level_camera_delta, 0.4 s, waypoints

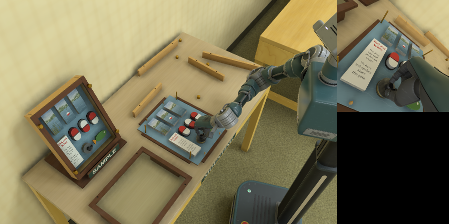R 158 1281 907, 1 100 -1, -79 1 61, 5, tips 15 32 124, 16 60 125, 7 45 63, -10 42 56, -22 42 51. Base. Camera 1326, 0 77 63, 100 0 0

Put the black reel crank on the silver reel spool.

R500499500500500500504t500497500i500503500m500500500r500500500l501499501 B500500500
